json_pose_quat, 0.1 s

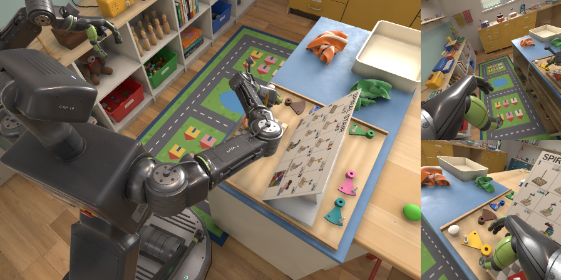R 656 -296 838, 38 7 -92, 17 -98 0, 62, tips 15 8 125, 24 85 125, 7 86 125, -10 40 66, -22 39 60. L 424 217 1147, 0 -34 -94, -100 0 -1, 63, tips 15 -8 125, 24 -86 126, 6 -86 125, -10 -40 66, -21 -39 59. Base. Camera -116 -433 1713, 47 27 -84, 40 -91 -6
{"right": {"position": [0.656, -0.296, 0.838], "rotation": [0.019, -0.976, -0.086, -0.199], "gripper": 0.062, "thumb": [0.015, 0.008, 0.125], "index": [0.024, 0.085, 0.125], "middle": [0.007, 0.086, 0.125], "ring": [-0.010, 0.040, 0.066], "little": [-0.022, 0.039, 0.060]}, "left": {"position": [0.424, 0.217, 1.147], "rotation": [0.120, 0.695, -0.699, 0.123], "gripper": 0.063, "thumb": [0.015, -0.008, 0.125], "index": [0.024, -0.086, 0.126], "middle": [0.006, -0.086, 0.125], "ring": [-0.010, -0.040, 0.066], "little": [-0.021, -0.039, 0.059]}, "base": [0.000, 0.000, 0.000]}

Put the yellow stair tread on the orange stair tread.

{"right": {"position": [0.655, -0.296, 0.813], "gripper": 0.042, "thumb": [0.015, 0.021, 0.125], "index": [0.024, 0.073, 0.125], "middle": [0.007, 0.074, 0.125], "little": [-0.021, 0.040, 0.059]}, "left": {"thumb": [0.015, -0.007, 0.124], "ring": [-0.010, -0.041, 0.067]}}
